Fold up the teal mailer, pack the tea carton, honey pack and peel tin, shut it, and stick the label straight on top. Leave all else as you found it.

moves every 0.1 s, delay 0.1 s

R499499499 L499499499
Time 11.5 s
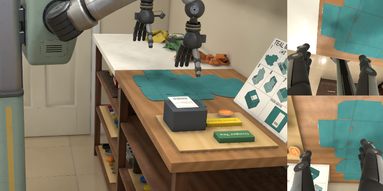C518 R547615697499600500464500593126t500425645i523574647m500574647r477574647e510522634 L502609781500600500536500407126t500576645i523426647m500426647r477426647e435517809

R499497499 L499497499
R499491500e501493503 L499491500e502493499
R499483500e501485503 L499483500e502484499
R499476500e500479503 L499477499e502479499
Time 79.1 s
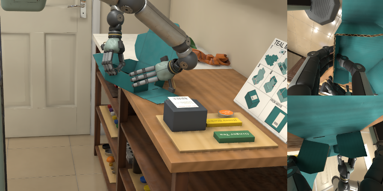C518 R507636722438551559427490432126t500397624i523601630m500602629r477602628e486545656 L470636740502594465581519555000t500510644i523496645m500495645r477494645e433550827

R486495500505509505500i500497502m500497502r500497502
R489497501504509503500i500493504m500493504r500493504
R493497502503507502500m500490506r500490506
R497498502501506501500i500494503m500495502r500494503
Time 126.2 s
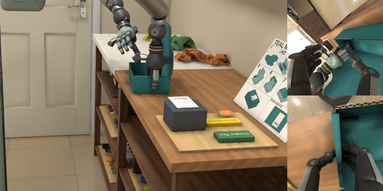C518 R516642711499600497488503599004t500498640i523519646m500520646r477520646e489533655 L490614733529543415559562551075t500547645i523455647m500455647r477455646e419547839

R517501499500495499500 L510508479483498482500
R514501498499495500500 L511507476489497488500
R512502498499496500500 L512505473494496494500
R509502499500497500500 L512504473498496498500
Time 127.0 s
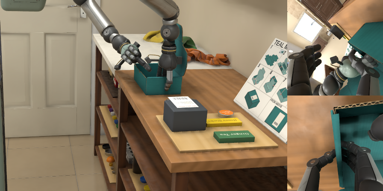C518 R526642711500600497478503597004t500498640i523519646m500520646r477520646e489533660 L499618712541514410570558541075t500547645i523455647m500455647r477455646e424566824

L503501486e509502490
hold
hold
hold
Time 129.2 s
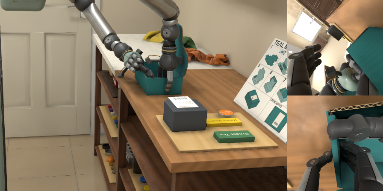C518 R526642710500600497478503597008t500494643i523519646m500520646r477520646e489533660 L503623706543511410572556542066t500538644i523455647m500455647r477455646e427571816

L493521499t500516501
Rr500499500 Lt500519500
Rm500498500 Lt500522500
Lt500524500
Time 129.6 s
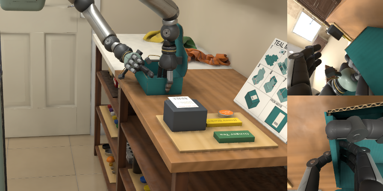C518 R526642710501600497478503597008t500494643i523519646m500519646r477520646e489533660 L503624706544511411573554542063t500536644i523455647m500455647r477455646e427572815

Ri500499500m500499500 Lt500527499
Lt500529499
Lt500530498
Rt500503499 Lt500532497
Ri500499500 Lt500533496
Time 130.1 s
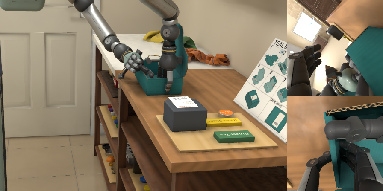C518 R526642710501600497478503597007t500494644i523518646m500519646r477519646e489533660 L502624705543510410573554542066t500539645i523455647m500455647r477455646e427572815

Lt500534496
Lt500535495
Rr500499500 Lt500536495
Rt500501500r500499500 Lt500536495
Rt500499500i500501500m500501500r500501500 Lt500537494
hold
Ri500502500r500502500 Lt500537494
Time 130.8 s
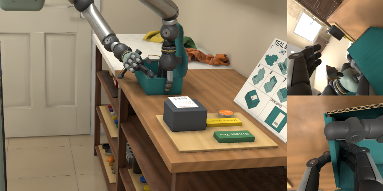C518 R526642710500600497478503597009t500492644i523518646m500519646r477520646e489533660 L502623705543510410574554541069t500542644i523455647m500455647r477455646e427572815

Rt500499500m500502500r500502500 Lt500537493
Rt500498500i500503500m500503500r500503500 Lt500537493
Rt500493500i500506500m500506500r500506500 Lt500537493
Rt500484500i500509500m500509500r500509500 Lt500537493
Rt500484500i500508500 Lt500537493
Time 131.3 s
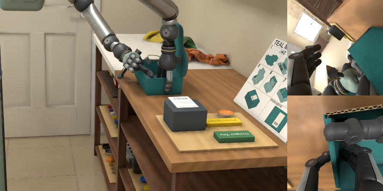C518 R526642711500600497478503597017t500488644i523523646m500523646r477524646e489533661 L502623705543510410574554541071t500543644i523455647m500455647r477455646e427572815

Ri500505500r500504500 Lt500537493
Rt500493500i500501500m500501500r500501500
Ri500499500m500499500r500498500 Lt500538493
Ri500498500m500498500
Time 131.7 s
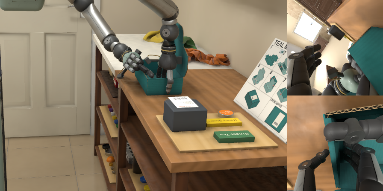C518 R526642711500600497478503597037t500474644i523529646m500529646r477529647e489533661 L502623705543510410574554541071t500543644i523455647m500455647r477455646e427572815

Ri500497500m500497500r500497500
Ri500497500m500497500r500497500 L498519504
Rr500497500 L498512504
R501501499 L498506504
L499501505
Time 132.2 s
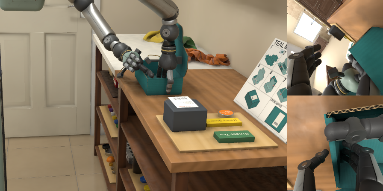C518 R526642711500600497478503597035t500474644i523526646m500526646r477526646e489533661 L501622705542511410573554541075t500547644i523455647m500455647r477455646e427571816

L500498502t500528493
L499495500t500520494
L499496500t500509498
Lt500481504
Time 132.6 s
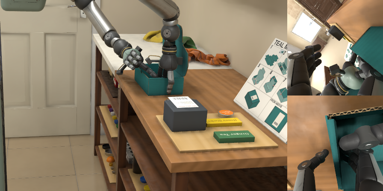C518 R527642710500600497478503597034t500474644i523525646m500526646r477525646e489533660 L501621706542514411570557542101t500573640i523455647m500455647r477455646e426569819

Lt500474506
L498499500t500476504
hold
hold
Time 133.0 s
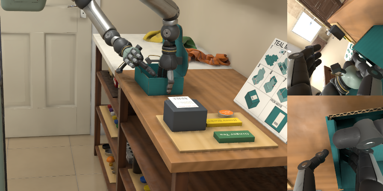C518 R526642710500600497478503597034t500474644i523525646m500526646r477525646e489533660 L501619705542514410570558542082t500555644i523455647m500455647r477455646e426568819

hold
R498501498
hold
hold
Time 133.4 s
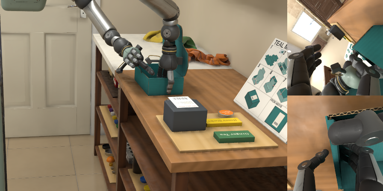C518 R526642710500600497478503597034t500474644i523525646m500526646r477525646e489533660 L501619706542514410570558542076t500548645i523455647m500455647r477455646e426568819

hold
L494496518i500502500m500502500r500503500e496492512
L490492536t500496500i500506500m500506500r500506500
L488491543t500493500i500509500m500509500r500509500
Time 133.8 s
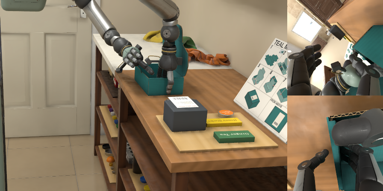C518 R526643710500600497478503597034t500474644i523525646m500526646r477525646e489533659 L501619708542514410570558542075t500548645i523455647m500455647r477455646e426567822

R498495501t500497500i500502500m500502500r500503500 L487490542t500490500i500511500m500511500r500511500
R494476498t500494500i500506500m500506500r500506500e503484495 L487491541t500489500i500512500m500512500r500512500
R491455495t500490500i500509500m500509500r500509500e504469485 L488491541501500501500t500488500i500505500m500505500r500505500
R491445489t500489500i500511500m500511500r500511500 L488490540503498510500t500490500i500505500m500505500r500505500
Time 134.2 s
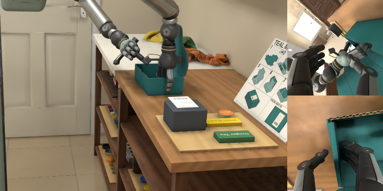C518 R525638710500600497478503597038t500472645i523527646m500527646r477527647e489530658 L496615728542514411569558542056t500540645i523466647m500466647r477466646e417560834

R494449481t500488500i500512500m500511500r500512500e501466477 L488489540504495520500t500495500i500503500m500504500r500503500e490484513
R503462467500503500500t500487500i500512500m500512500r500512500e499470473 L486488539505492525500t500499500i500501500m500501500r500501500e478464524
R512477454500508500500t500489500i500510500m500510500r500510500e497482465 L484488539506490525500t500495499i500503499m500504499r500503499
R516486447500516499500e495491461 L484488538506490524500t500499500i500501500m500501500r500501500
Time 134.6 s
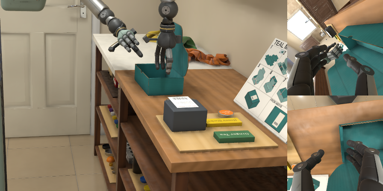C518 R524617702501600497479503598063t500459645i523540646m500540646r477540647e489515645 L492611746543530415550571551043t500532645i523471647m500471647r477471646e407547845

R518490446501523497500e493496461 L484489537506489524500t500497500i500501500m500502500r500501500
R518493446501526496500 L483488537506488523500t500494499i500503500m500503500r500503500
R517495446501526496500 L482489537506487522500t500500501i500501500m500499500r500500501
R517497446502526496500 L482489538507485522500t500501500m500499500
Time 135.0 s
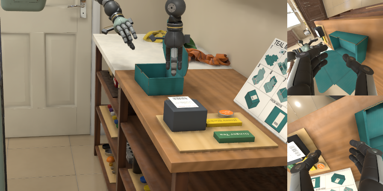C518 R531613679504600497510502599076t500452645i523546646m500546646r477546647e485512627 L486606764542554427513576564038t500529645i523472646m500473647r477472646e395534852

R517500446502526496500 L483489538507484521500i500499500r500499500
R518501446502526497500e489503475 L484489537507483520500
R518501446503526497500 L484489537507482519500
R518500446503526496500 L483489538508481518500
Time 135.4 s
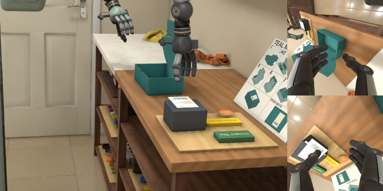C518 R538612655508600497548498588077t500452645i523546646m500546646r477546647e479514612 L479602781538574444474567570040t500529645i523472646m500472647r477472647e386526855

R517500446503526496500 L484490535508482516500
R517500446503526496500 L490494520505489510500
R516500449503524496500 L497498507
R510500470502515497500e496501494
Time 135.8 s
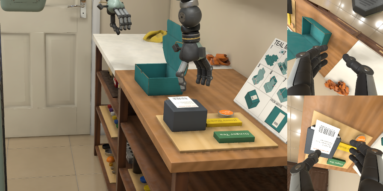C518 R545613631513599498579491561077t500452645i523546646m500546646r477546647e473516602 L473598796533586461445551566040t500530645i523472646m500472647r477472646e383522855

R502500490
hold
hold
L498499500
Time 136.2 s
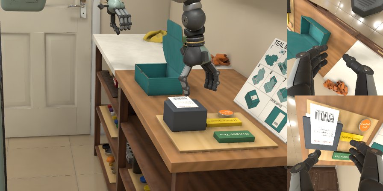C518 R548613623515599497586488550077t500452645i523546646m500546646r477546647e471517600 L473599796532587462444550566040t500530645i523472646m500472647r477472646e384522855

hold
R499499500 L499498499
R499498500 L498498499
hold
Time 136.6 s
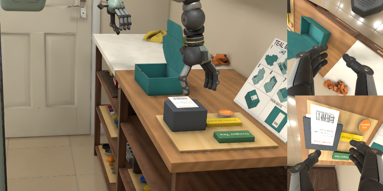C518 R548613623515599497586488550077t500452645i523546646m500546646r477546647e471516600 L473598796532587462444550566040t500530645i523472646m500472647r477472646e383522855

hold
R499499500
hold
B502497505
B508489519
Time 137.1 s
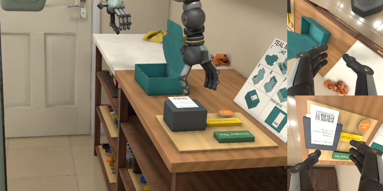C518 R548613623515599497586488550077t500452645i523546646m500546646r477546647e471516600 L473598796532587462444550566040t500530645i523472646m500472647r477472646e383522855

B515480537
B521472550
B523470553
B521472549
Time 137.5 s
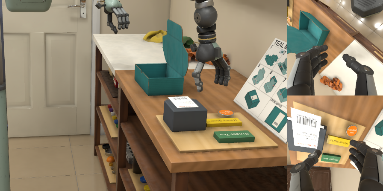C518 R566612638516599499579488560077t500452645i523546646m500546646r477546647e497517607 L470598800537587466437550559040t500530645i523472646m500472647r477472646e374522847

B515480537
B508490519
hold
hold
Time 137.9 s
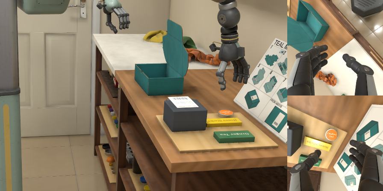C518 R580614649515599501573489567077t500452645i523546646m500546646r477546647e509516611 L471598802539587470431550553040t500530645i523472646m500472647r477472646e369522842

hold
hold
hold
hold
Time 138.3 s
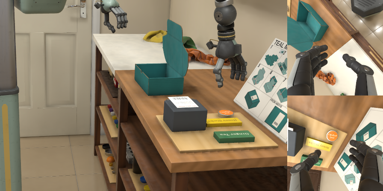C518 R578612650516599500573488567077t500452645i523546646m500546646r477546647e508516611 L468598803540586469432550553040t500530645i523472646m500472647r477472646e369522842

hold
hold
hold
R497515502497500502500
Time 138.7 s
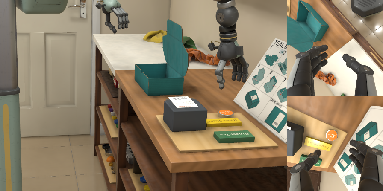C518 R579613649515599501573488567077t500452645i523546646m500546646r477546647e508516611 L469598803539587469432550553040t500530645i523472646m500472647r477472646e369522842

R498533504494500505500
R498541505495500505500
R498539503496500503500
R498538500
